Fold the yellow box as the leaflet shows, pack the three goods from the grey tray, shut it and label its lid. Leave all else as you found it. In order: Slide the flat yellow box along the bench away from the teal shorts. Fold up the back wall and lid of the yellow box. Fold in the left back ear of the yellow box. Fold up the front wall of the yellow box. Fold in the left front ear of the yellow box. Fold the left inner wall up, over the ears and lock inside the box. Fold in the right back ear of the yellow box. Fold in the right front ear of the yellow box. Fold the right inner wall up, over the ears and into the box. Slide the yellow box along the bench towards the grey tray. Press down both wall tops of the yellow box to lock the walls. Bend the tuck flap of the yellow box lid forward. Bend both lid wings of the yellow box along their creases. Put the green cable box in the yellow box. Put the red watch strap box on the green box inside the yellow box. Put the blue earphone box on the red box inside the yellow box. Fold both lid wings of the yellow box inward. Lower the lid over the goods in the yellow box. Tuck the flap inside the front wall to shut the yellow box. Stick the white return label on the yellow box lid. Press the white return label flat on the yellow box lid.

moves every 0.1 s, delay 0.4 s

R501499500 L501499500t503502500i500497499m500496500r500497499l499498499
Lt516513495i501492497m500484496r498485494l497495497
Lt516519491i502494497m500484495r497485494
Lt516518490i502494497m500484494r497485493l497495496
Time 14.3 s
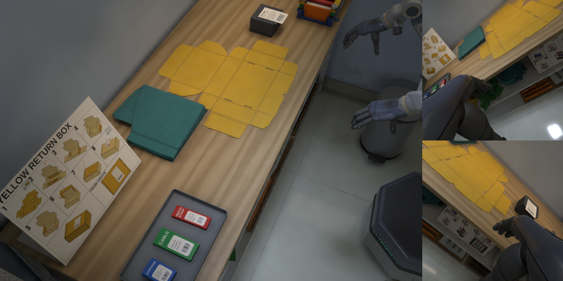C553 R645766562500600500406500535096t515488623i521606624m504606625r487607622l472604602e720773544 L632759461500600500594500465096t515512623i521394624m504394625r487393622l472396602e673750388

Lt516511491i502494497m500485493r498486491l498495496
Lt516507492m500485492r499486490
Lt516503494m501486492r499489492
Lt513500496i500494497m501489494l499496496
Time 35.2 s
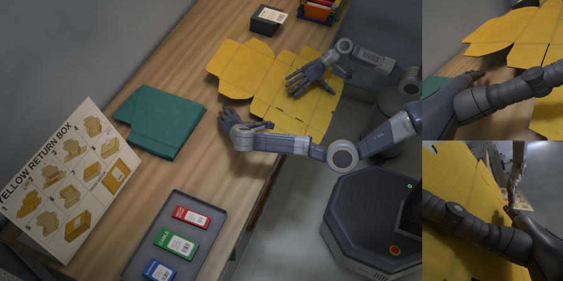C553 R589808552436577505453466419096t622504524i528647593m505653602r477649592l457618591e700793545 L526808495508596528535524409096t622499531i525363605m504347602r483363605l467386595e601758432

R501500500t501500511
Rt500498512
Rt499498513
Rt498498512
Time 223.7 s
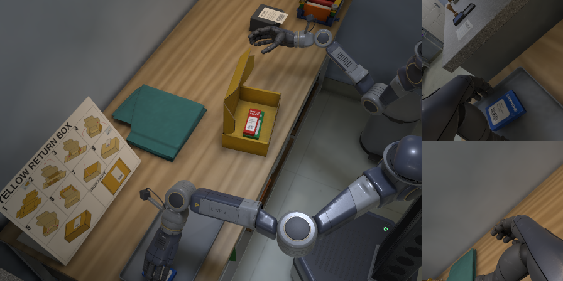C553 R546756558413518453453500588075t515502625i521592626m504591625r488592622l473590609e656786515 L466787363501600500550500586085t515503624i521403625m504404626r487403622l472403606e554730356

hold
L501499501
L501499501
L501499501
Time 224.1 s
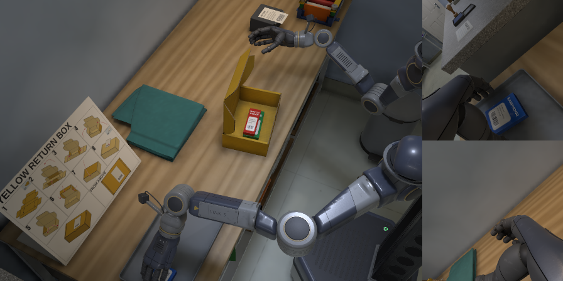C553 R546756558413518453453500588075t515502625i521592626m504591625r488592622l473590609e656786515 L465788360500600500550500586085t515503624i521403625m504404626r487403622l472403606e554731356

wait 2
L496506499500499500500
L491513498500498500500
L491516499500498500500
L494515499500498500500
L499509499
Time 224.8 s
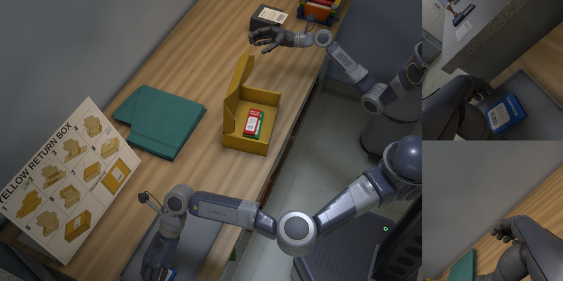C553 R546756558413518453453500588075t515502625i521592626m504591625r488592622l473590609e656786515 L465788361500600499550500586085t515503624i521403625m504404626r487403622l472403606e553731357

L501502500
hold
hold
hold
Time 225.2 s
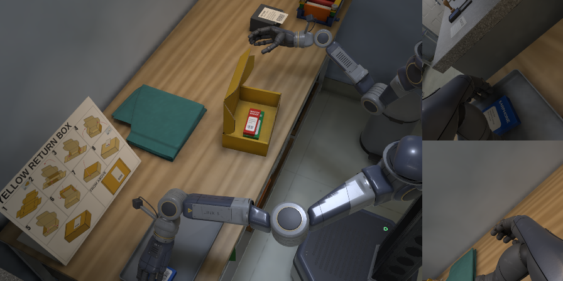C553 R546756559413518453453500588075t515502625i521592626m504591625r488592622l473590609e656786515 L461795360501600500548500588085t515503624i521403625m504404626r487403622l472403606e551734365

hold
L502504500t500495500i500507501m500505500r500505500l501504502
L502509500
Li500506500
L501501500t500496500i500503500m500505500r500505500l500503501
